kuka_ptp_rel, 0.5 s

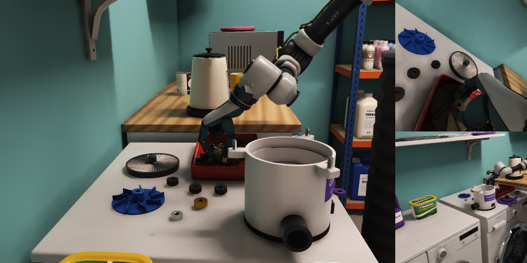R joints -17 43 107 3 -87 94, 310 -516 54, 0 0 -100, 17 -98 0, 19, tips 16 28 124, 24 61 126, 6 63 125, -10 43 55, -22 42 50. Torso joints 460. Base. Camera 1071 -185 354, -86 -43 -28, -44 90 -3

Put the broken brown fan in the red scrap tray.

PTP_REL {A1 0.70, A2 -2.12, A3 -2.19, A4 -1.85, A5 1.62, A6 -1.08}
GRIP(4.6)
